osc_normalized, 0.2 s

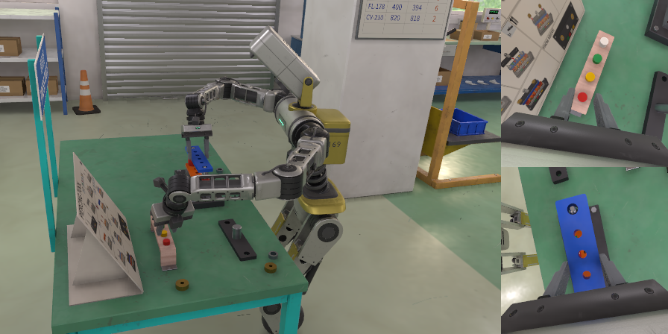R 407 -87 146, -7 34 -94, 98 19 0, 55. L 523 388 111, 17 -47 -87, -94 -35 0, 36. Base. Camera 505 1631 861, -16 -90 -40, -99 15 6

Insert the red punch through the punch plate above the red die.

[0.003, 0.001, -0.102, 0.000, 0.000, 0.000, 0.19, 0.001, 0.000, -0.003, 0.000, 0.000, 0.000, 0.34, 0.000, 0.000, 0.000]
